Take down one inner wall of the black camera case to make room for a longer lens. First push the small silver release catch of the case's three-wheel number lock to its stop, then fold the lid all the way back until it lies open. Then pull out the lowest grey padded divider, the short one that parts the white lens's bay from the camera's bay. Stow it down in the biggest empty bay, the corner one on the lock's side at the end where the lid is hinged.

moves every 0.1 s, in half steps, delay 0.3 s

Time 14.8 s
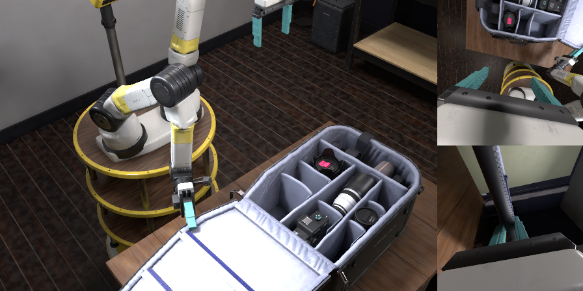C542 R469777463519500402501400500022e458689530 L533681577500600500423500437110e473650630

R521548515521498475500
R523546517521498475500
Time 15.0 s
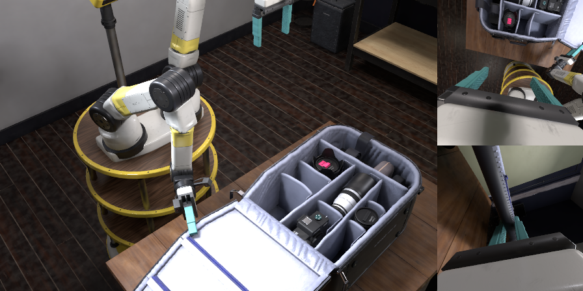C542 R469784463520507402490401491022e457690527 L533681577500600500423500437110e473650630

R525546519521498475500
R527540519519498477500
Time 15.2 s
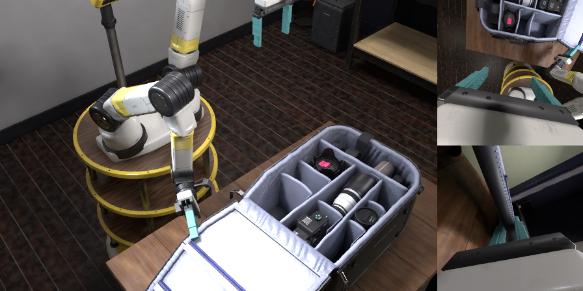C542 R471791465521516403478405480022e456693523 L533681577500600500423500437110e473650630

R525532517515498481500
R521524515513498485500e502510494
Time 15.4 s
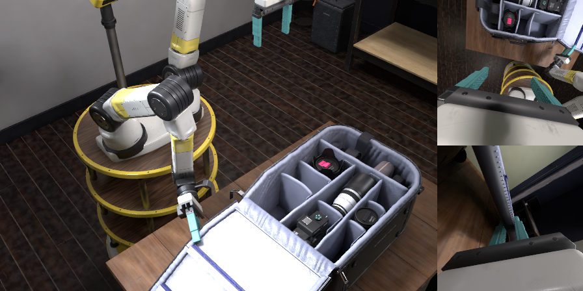C542 R472796466522520405471408474022e456694521 L533681577500600500423500437110e473650630

R518514511509498488500e504508498
R514506507504498492528
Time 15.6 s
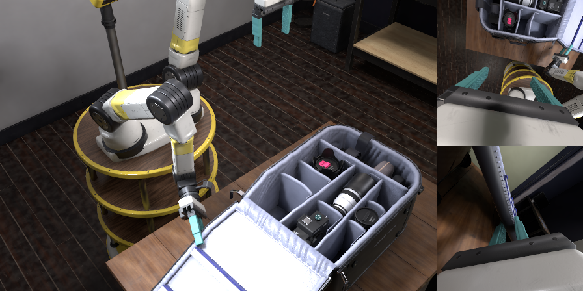C542 R474800468524526406464413467022e455696519 L533681577500600500423500437110e473650630

R510500504
hold
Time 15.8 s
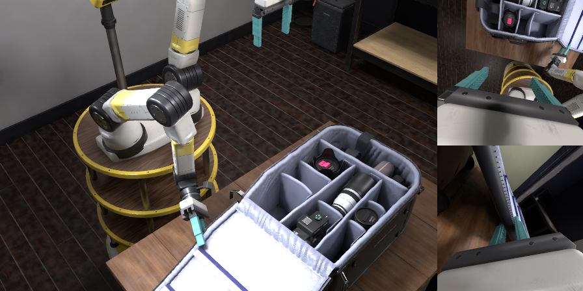C542 R476803469526529408459417463022e455697518 L533681577500600500423500437110e473650630

hold
hold
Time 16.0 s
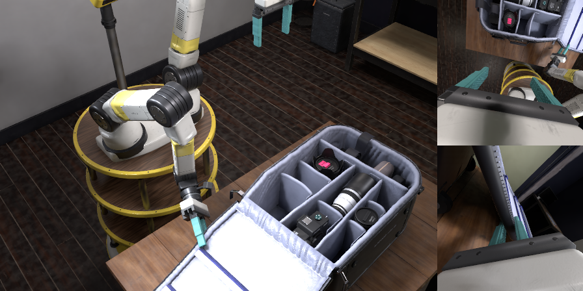C542 R476804469526530408458418461022e455697518 L533681577500600500423500437110e473650630

hold
hold
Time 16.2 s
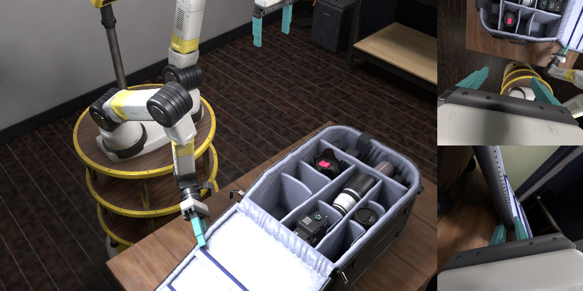C542 R477804470527529408457418461032e455697518 L533681577500600500423500437110e473650630

hold
hold
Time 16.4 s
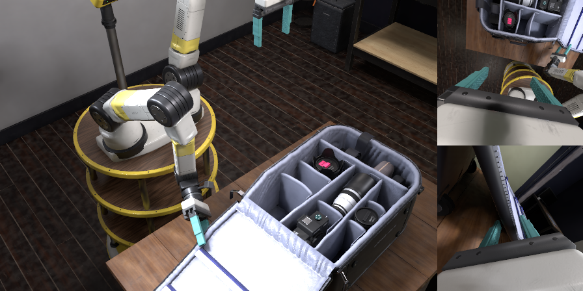C542 R477804470527529408457418461050e455697518 L534681577500600500423500437110e473650630

hold
hold
hold
R496498502
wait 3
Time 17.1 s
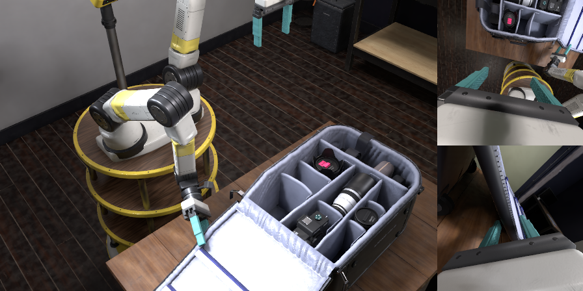C542 R477804470527529408458418461050e455697518 L534681577500600500423500437110e473650630

R488502501502502502500 L502510490500500500460
R478508501504508504500 L507522478500500500460
R462518502508514506500 L516540461500498500460
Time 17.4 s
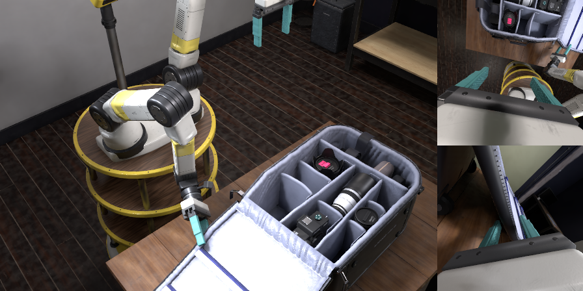C542 R477804470527529408457418461050e455697518 L533681577500600500423500437110e473650630

R450524504510520508500 L525556445
R442526503512522511500 L527566435498498498500
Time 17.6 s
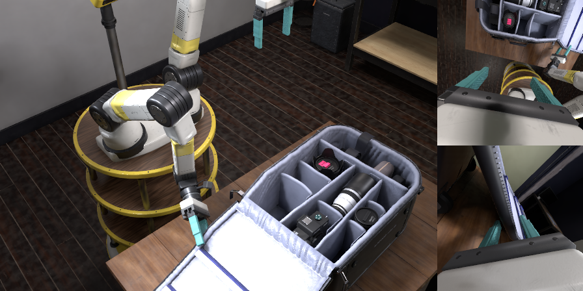C542 R475805470524531408458418461050e455697518 L535684575500600500423500437110e474650629

R440526505512522511500 L529568433498496498460
R444514505510522508500 L529568433498496498478
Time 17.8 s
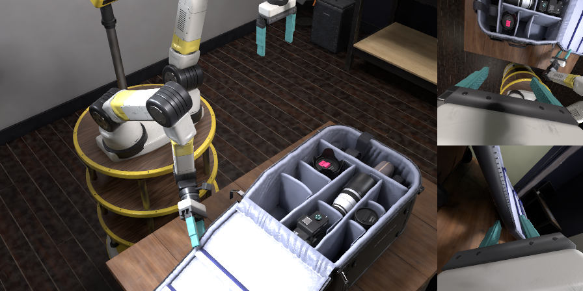C542 R469807470516535408458418462050e454697517 L538690569500600501423500436093e476650625

R454496504510518508500 L529570431
R468462500506512504500 L529568431498498498500
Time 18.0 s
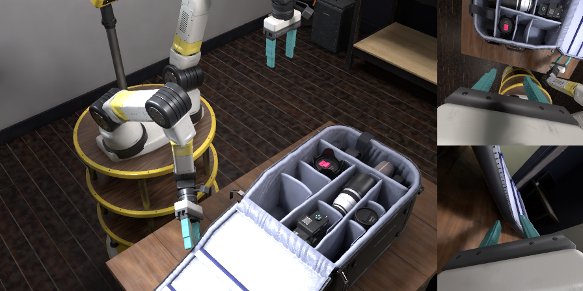C542 R465810470510538408458418461050e454697517 L540696563500600500424500435061e478651623

R480430493500508500500 L531568433498496498500
R485412481494508498500 L531568433
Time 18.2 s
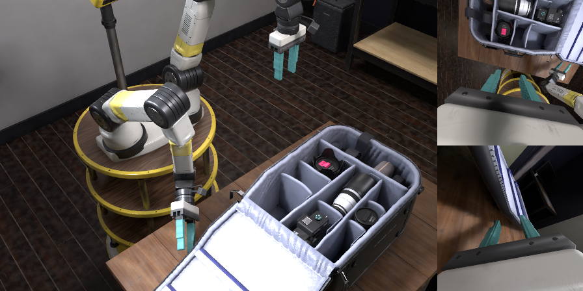C542 R459811471501542409457418462050e453697516 L544704555500600500424500434050e482652619

R484408467488508493500 L531568431496498498500
R470410457484510491500 L531568431496496498500
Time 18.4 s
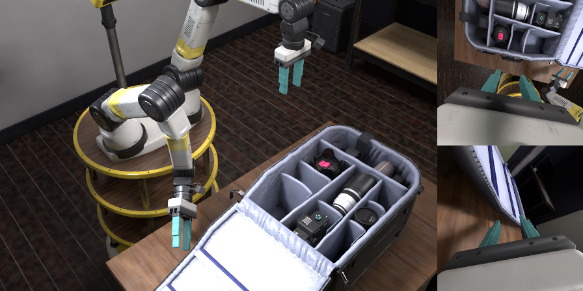C542 R456805470497543410457418462050e450692518 L547712547501600500425501434050e486654613

R456416452484514491500 L529568433
R440428451486518493500 L529570431498498498500
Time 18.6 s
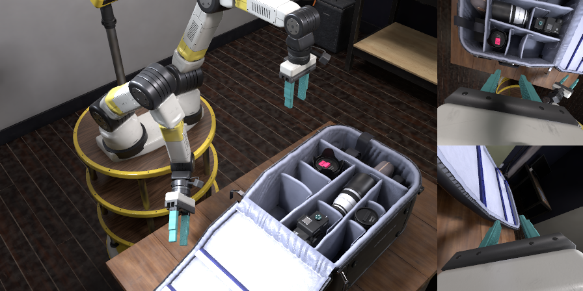C542 R454793467495539408454418467050e441680522 L552722538501600499426500433050e492658604

R426444454488520495500 L531568431498498498500
R416460460490520498500 L531568433498496498500
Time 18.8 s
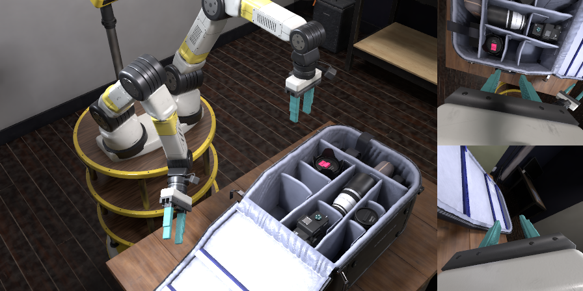C542 R450783461492534406449418474050e435675524 L555730530501600499427500432050e496662598

R416474466494520498500 L531568433
R433486477496516498500 L531568433498498498500
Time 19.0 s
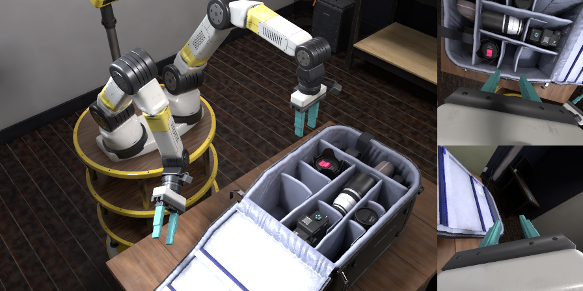C542 R444778457487531406447418480050e432673525 L558736524501600499427500431050e499665594

R457494488498510500500 L531568433498498498500
R478496495 L531566435498498498500
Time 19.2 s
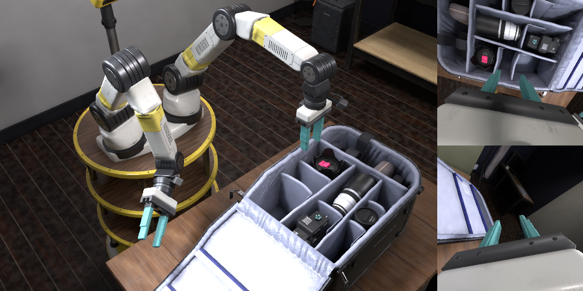C542 R432774452478528407444418488050e425670524 L563745515502600499428500430050e505674584

R492498500500502500500 L527562441498498498500
L520546457498498500500
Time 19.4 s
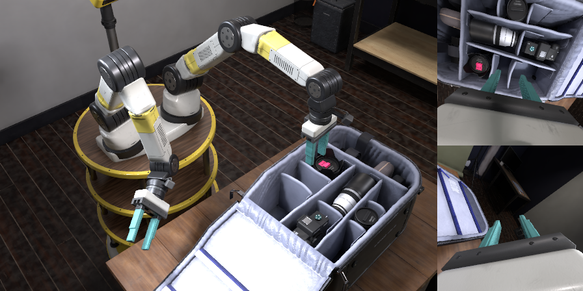C542 R427774450475528407444418491050e424670523 L566753507502600499429500430050e509681576

L513528473498498500500
L507512488
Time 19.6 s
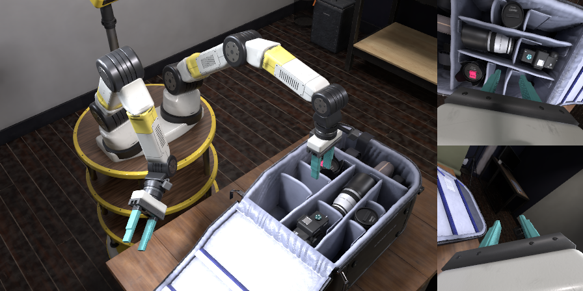C542 R426773450474528408444418491050e423669523 L569760500502600499429501429050e512690570

hold
hold
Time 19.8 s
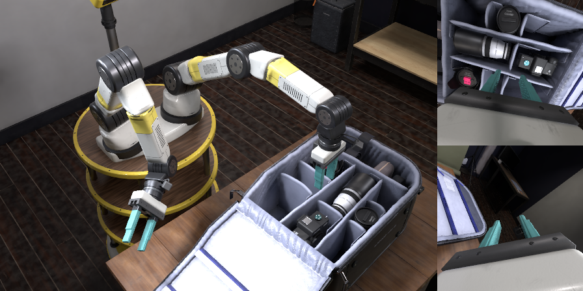C542 R426774450474528408444418491050e423669523 L571763497502600498430500429050e513694568

hold
hold
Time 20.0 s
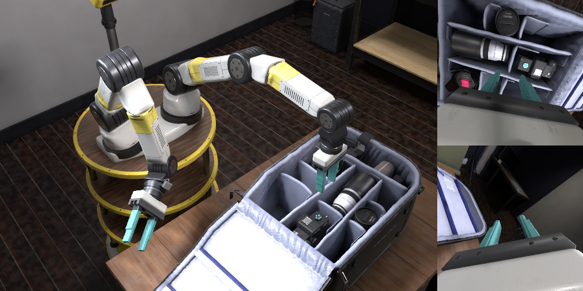C542 R426773450474528408444418491050e423669524 L571764496502600498430500429050e513696566

L496498504
R500498502 L496496504
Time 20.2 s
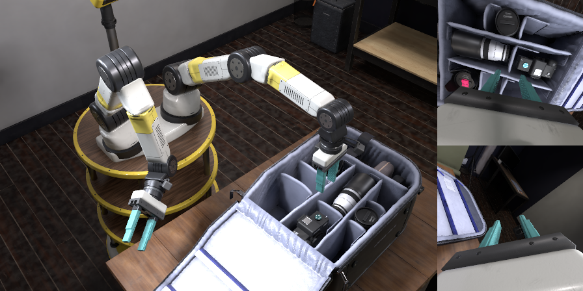C542 R426773450474528408444418491050e423669523 L571764496502600498430500429050e513696566

L498496504
hold
hold
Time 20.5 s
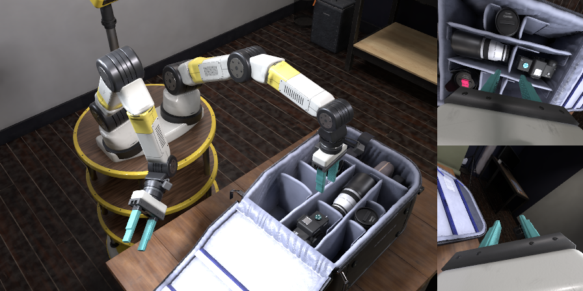C542 R426774450474528408444418491050e423670523 L571764496502600498430500429050e513696566

hold
L498508502500500500476
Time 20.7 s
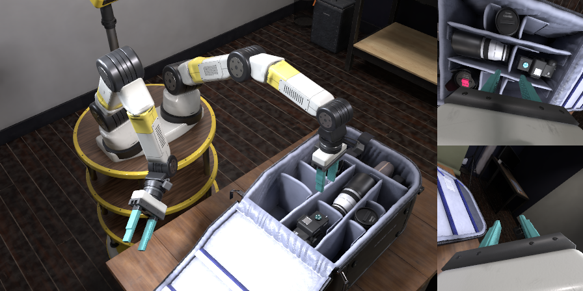C542 R427773450474528408444418491050e423669524 L571764496502600498430500429050e513696566

L498520502
R500500502 L498536502
L498548502
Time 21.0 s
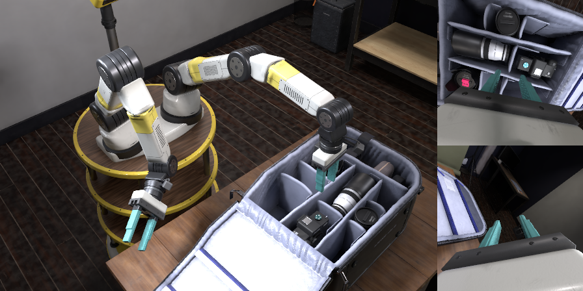C542 R427773450474528408444418491050e423669524 L571764496502600498430500429050e513696566

L498550502498500498500
R498498502 L498548502
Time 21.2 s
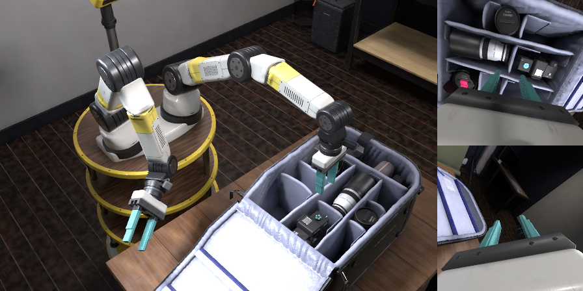C542 R427773450474528408444418491050e423669524 L571767496502600498430500429050e513696566

L498542502
L498540502
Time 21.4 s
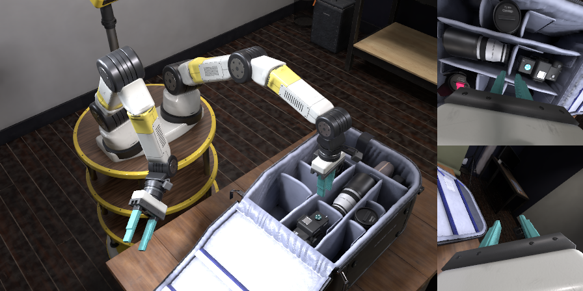C542 R427774450474528408444418491050e424670523 L571773496502600498430500429026e514697566

L500536502
L500532502
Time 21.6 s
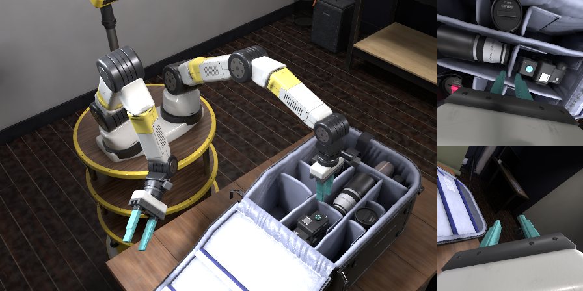C542 R427773450474528408444418491050e424670524 L571780496503600497430500429026e514697566

L498524502
L498514502
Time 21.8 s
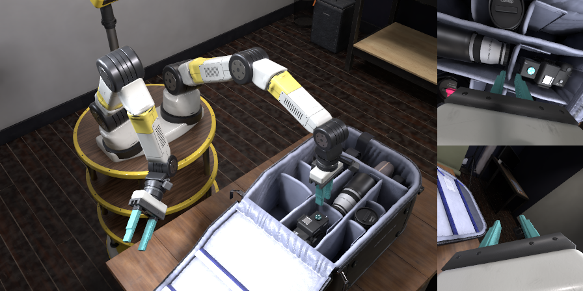C542 R427774450474528408444418491050e424670523 L571784496503600497430500429026e515698566

L498506502
hold
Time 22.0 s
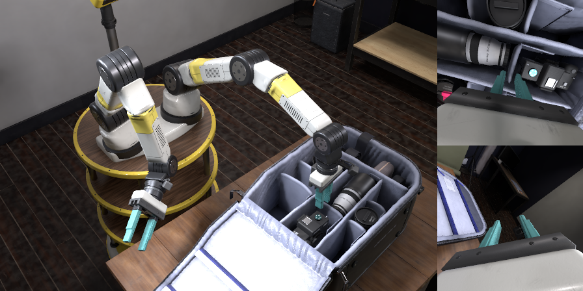C542 R427774450474528408444418491050e423670524 L571787496503600497430500429026e515699566

hold
L498498502500500500474
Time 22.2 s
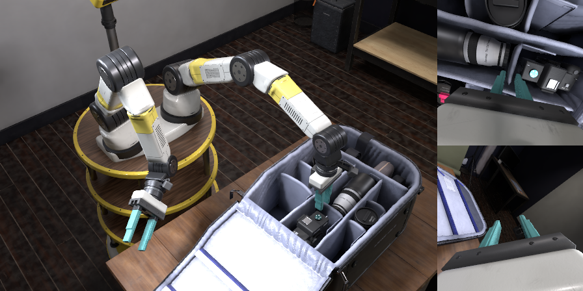C542 R427774450474528408444418491050e423670524 L571788496503600497430500429026e515699565

hold
hold
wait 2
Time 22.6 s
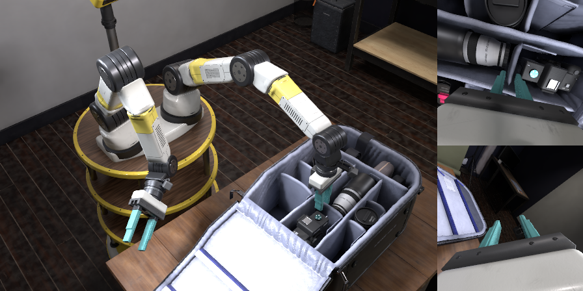C542 R427774450474528408444418491050e423670524 L571788496503600497430500429026e515699565

hold
hold
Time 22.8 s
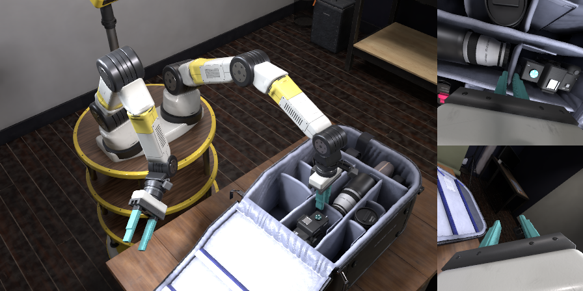C542 R427774450474528408444418491050e424670524 L571788496503600497430500428010e515699565

hold
hold
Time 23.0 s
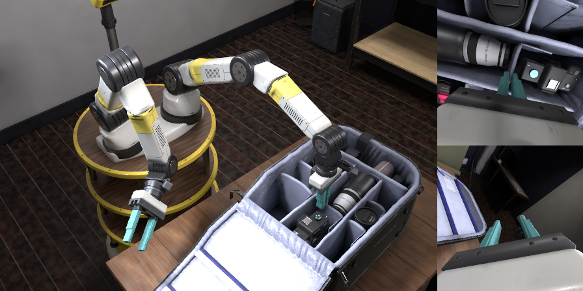C542 R427774450474528408444418491050e424670524 L571788496503600497430500428007e515699565

hold
L498496502
L498490502
L498476502
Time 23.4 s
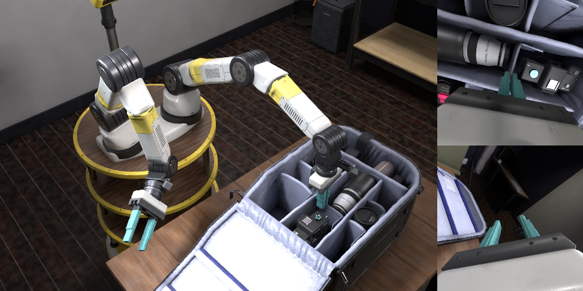C542 R427774450474528408444418491050e424670524 L571788496503600497430500428005e515699565

L498464502
L498448502
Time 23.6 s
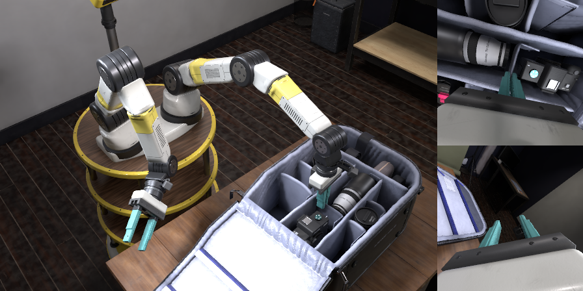C542 R427774450474528408444418491050e424670524 L571788496503600497430500428005e515699565

L498432502
L498420502
